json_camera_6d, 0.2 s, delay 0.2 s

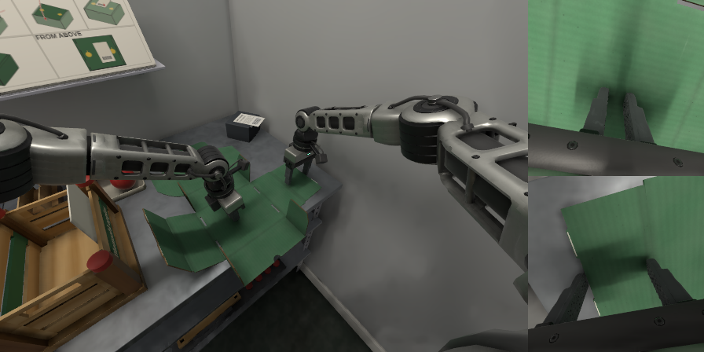R 113 0 684, -5 74 67, -78 39 -49, 75. L -91 109 579, 10 65 75, 62 55 -56, 20. Base. Head -11 45. Camera 500, 0 -71 -70
{"right": {"position": [0.113, 0.000, 0.684], "rotation": [0.624, 0.547, -0.558, -0.780, 0.391, -0.489], "gripper": 0.075}, "left": {"position": [-0.091, 0.109, 0.579], "rotation": [0.774, -0.528, 0.349, 0.625, 0.547, -0.557], "gripper": 0.020}, "base": [0.000, 0.000, 0.000], "head": [-0.200, 0.779]}

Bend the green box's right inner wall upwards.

{"right": {"position": [0.100, -0.006, 0.668], "rotation": [0.624, 0.548, -0.558, -0.780, 0.393, -0.486], "gripper": 0.075}, "left": {"position": [-0.090, 0.116, 0.588], "rotation": [0.775, -0.531, 0.342, 0.622, 0.546, -0.560], "gripper": 0.020}, "base": [0.000, 0.000, -0.001], "head": [-0.201, 0.779]}
